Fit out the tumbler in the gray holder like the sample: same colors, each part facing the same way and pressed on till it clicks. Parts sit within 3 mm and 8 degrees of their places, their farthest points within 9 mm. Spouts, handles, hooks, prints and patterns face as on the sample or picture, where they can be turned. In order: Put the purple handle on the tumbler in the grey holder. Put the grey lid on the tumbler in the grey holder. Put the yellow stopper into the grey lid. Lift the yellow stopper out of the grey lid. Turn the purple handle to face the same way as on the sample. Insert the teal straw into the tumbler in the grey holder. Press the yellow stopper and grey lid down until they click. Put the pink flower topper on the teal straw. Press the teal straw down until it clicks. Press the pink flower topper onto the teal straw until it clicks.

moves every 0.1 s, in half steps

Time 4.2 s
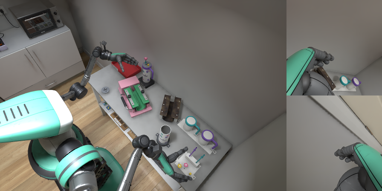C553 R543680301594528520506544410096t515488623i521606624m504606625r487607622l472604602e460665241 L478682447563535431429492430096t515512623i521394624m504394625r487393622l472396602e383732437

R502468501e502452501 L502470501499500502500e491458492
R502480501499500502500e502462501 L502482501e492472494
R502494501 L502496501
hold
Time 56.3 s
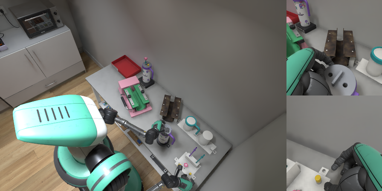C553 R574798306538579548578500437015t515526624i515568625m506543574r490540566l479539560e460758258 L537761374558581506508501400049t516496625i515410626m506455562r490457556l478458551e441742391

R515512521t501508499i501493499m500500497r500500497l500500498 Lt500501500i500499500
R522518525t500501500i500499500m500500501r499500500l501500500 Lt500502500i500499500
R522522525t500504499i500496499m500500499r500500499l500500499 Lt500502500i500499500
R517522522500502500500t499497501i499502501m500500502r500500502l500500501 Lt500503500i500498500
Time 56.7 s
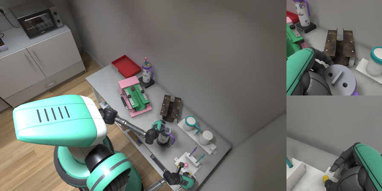C553 R577801310538579548578500438008t516530624i516564625m506543573r490540565l479539559e464760263 L537761374558581506508501400052t516498625i515408625m506455562r490457556l478458551e441742391

R512522514e516504512 Lt500506500i500494500m500501502r500501501l500501501
R508522510r500500501e516500500 Lt499508500i500491500m500501505r500501502l501502504
R506518506t500499500e513498498 L500492500m500501506r500502506l500501503
R502516504 L499480502m500500506r500501504l501502505e508486514
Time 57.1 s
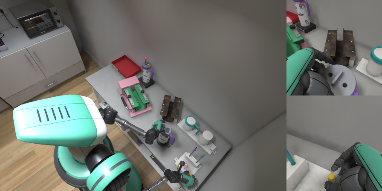C553 R580807313539579548578500437011t515528625i515566626m506543574r490540566l478539560e467761265 L537760374558581506508501400064t515507625i515399625m506456567r490458559l478459554e441742391

L497468505503508499500t500501500m500500506r500501507l500500503e508476533
Rt500504500i500496500 L494464510504516500500m500501505r500501505l500500503e503474549
Rt500506500i500494500 L491472518506524501500r500501503l500500502e488482556
Ri501493500 L488484523508532502500m500500502r500500502e472492558
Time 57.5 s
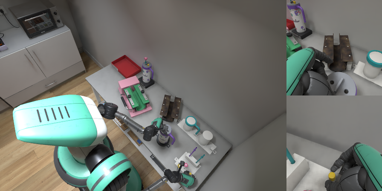C553 R580808313539579548578500437007t515531625i515563626m506543574r490540566l478539560e467761265 L536754376558581502498504400065t515507624i515398625m506457573r490460565l478460557e441738400

Rt500505500i501493500 L487490525509536501500r500500501e462496559
L487492525511536502500l501500501
Rt500505498i500495498m500500499r500500499 L488492523511536502500
Rt501509496i501491496m500500497r500500497l501500497 L488492523510536503500
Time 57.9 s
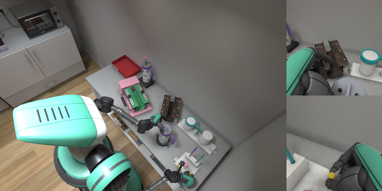C553 R580808313539579548578500437003t515533625i516559626m506543574r490540566l478539560e467761265 L533752381556582493472512405065t515508624i515398625m506456574r490460566l479460559e433737412

L487492525508536502500l500501501
R500500500t501510497i502491497m500500497r500500497 L487492525509536501500
Rm500500497r500500497l501501497 L488492523509536501500e456478550
Rm500500497 L487492522511536502500e458472547
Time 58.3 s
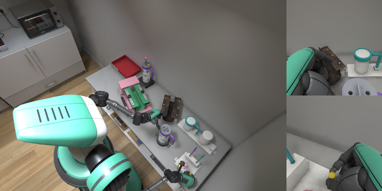C553 R580808313539579548578500437002t515534624i516558625m506544571r490540562l479539556e467761265 L530751385552584485448517416065t515508624i515398625m506456574r490460566l478461560e424733422

Rm500500497r500500497 L488494523511536502500e457472544
Rt501509498m500500497r500500497l500500498 L488494523508536502500
L488492523508536502500
Rm500500497r500501497l500500498 L488490523511536502500
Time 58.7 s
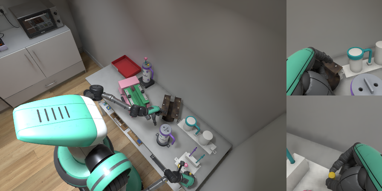C553 R580808313539579548578500437002t515534624i517559626m507544567r490540559l479540554e467761265 L528750389547586478430521431065t515508624i515398625m506456574r490460566l478461560e416728430

L488492523511536502500
Rm500500497l500501499 L488494523508536502500
L488494523508536502500
Rm500501498r499501499l500501499 L488494523511536502500
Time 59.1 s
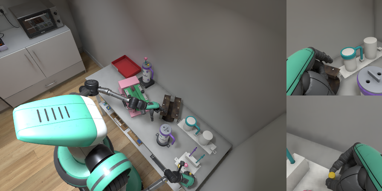C553 R580808313539579548578500437002t515534624i517559626m507544564r490541557l479541552e467761265 L525749395538588473413524456065t515508624i515398625m506456574r490460566l478461560e409721436

L488492523511536502500e477456523
L488490523509536501500e480454521
Rr500502499 L488492523508536502500
L488494521510536503500
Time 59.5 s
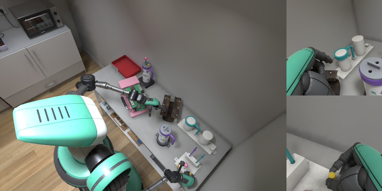C553 R580808313539579548578500437003t515534624i517559626m507545563r490542556l478541551e467761265 L522747399530591470405525482065t515508624i515398625m506456574r490460566l478461560e405712440

L489492522510536503500
L489492522509536501500
L490492520509534501500
L490494517508530502500
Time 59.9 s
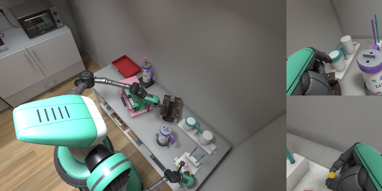C553 R580808313539579548578500437003t515534624i517559626m507545563r490543556l478541551e467761265 L520746404521593470403525508065t515508624i515398625m506456574r490460566l478461560e404707442

L491496511506522501500
L494498506503514499500
L498498503
hold
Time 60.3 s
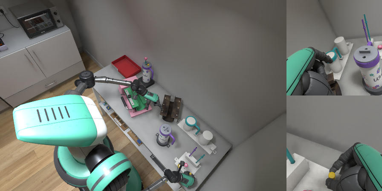C553 R580808313539579548578500437003t515534624i517559626m507545563r490543556l478541551e467761265 L519745406518594471405524519065t515508624i515398625m506456574r490460566l478461560e404708441

hold
Rt502510497
R500498500
R500490500
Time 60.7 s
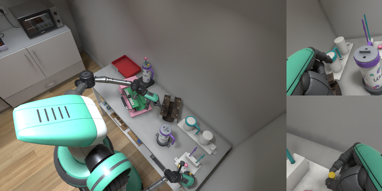C553 R580808313539579548578500437002t516534624i517559626m507545563r490543556l478541551e467761265 L519745406518594471405524519065t515508624i515398625m506456574r490460566l478461560e404708441

R500478500
R497460501500496500500
R491448504500492500500
R478444510500482500500
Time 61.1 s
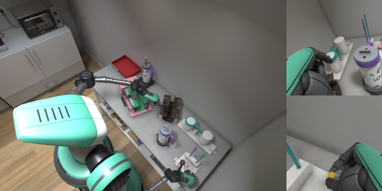C553 R579799314537579549580500440002t516534624i517559626m507545563r490543556l478541551e467760262 L519745406518594470405524519065t515508624i515398625m506456574r490460566l478461560e404708441

R466448517500472500500
R459452525500464500500
R456454530500462500500e514462431
R456446539502462501500
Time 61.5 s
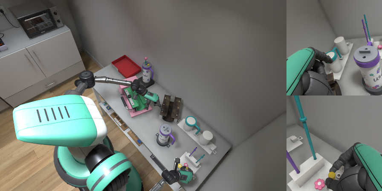C553 R571790319526579556591499458002t516534624i517559626m507545563r490543556l478541551e467754250 L519745406518594470405524519065t515508624i515398625m506456574r490460566l478461560e404708441

R457436549502462501500
R458426554500462500500 L500500500
R459422557499462502500
R461418561501464503500
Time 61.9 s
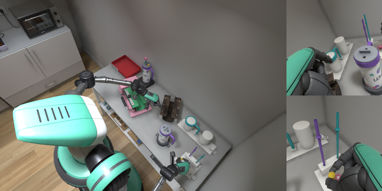C553 R560774331508579561599500487002t516534624i517559626m507545563r490543556l478541551e474747241 L519745406518594471405524519065t515508624i515398625m506456574r490460566l478461560e404708441

R465418563502464501500e566466479
R465422565500464500500
R464426567500462500500
R467438571502462501500
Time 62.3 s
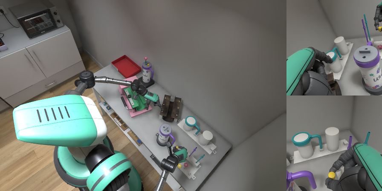C553 R551758345492579560599500514002t516534624i517559626m507545563r490543556l478541551e489741239 L519745406518594471405524519065t515508624i515398625m506456574r490460566l478461560e404708441

R470450573502462501500
R474466573502462501500
R478478571500464500500
R485494563500470500500
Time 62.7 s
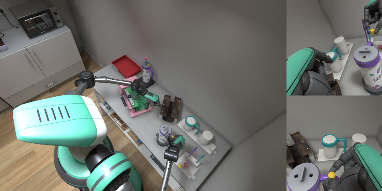C553 R545752360476579556592500539002t516534624i517559626m507545563r490543556l478541551e503737244 L519745406518594471405524519065t515508624i515398625m506456574r490460566l478461560e404708441

R490502552502476501500
R494506536502484501500
R497504524503490499500
hold
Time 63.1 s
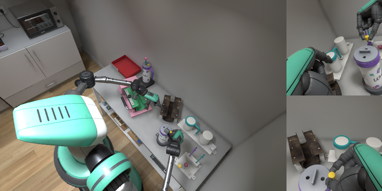C553 R544753367470579554587500549002t516534624i517559626m507545563r490543556l478541551e509737250 L519745406518594471405524519065t515508624i515398625m506456574r490460566l478461560e404708441

R501502503500498500500
hold
R500500500
R498500503
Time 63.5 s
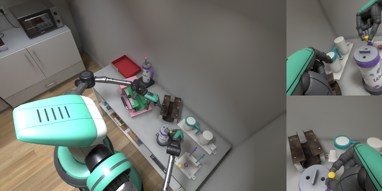C553 R544753367469579553587500550002t516534624i517559626m507545563r490543556l478541551e509737251 L519745406518594471405524519065t515508624i515398625m506456574r490460566l478461560e404708441

R490502513504500498500
R484506523506500494500
R483508525506500494500
R489506519506500494500
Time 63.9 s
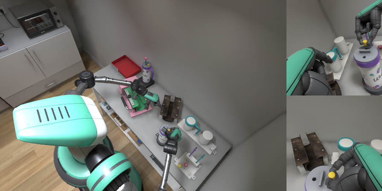C553 R541754371472578556587496550002t516534624i517559626m507545563r490543556l478541551e508740253 L519745406518594471405524519065t515508624i515398625m506456574r490460566l478461560e404708441

R494508510
R498510503
R500512500
R500512500
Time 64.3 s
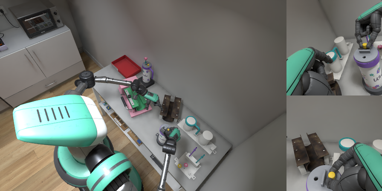C553 R541756372473578557587494550002t516534624i517559626m507545563r490543556l478541551e506742253 L519745406518594471405524519065t515508624i515398625m506456574r490460566l478461560e404708441

R500512500
R498510499
R498506499
hold
